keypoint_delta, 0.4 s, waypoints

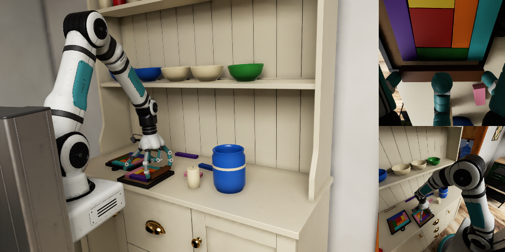R -169 445 1176, 5 100 -3, 100 -5 4, 125, tips 0 -119 127, 111 -37 130, 42 58 147, 13 -17 93, -69 -22 147. Base. Camera 489, -1 23 97, 100 6 0

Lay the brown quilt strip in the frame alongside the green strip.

R502501500515499500486500499t500500501i500499500m495496501r500500500l505503501 B500500500
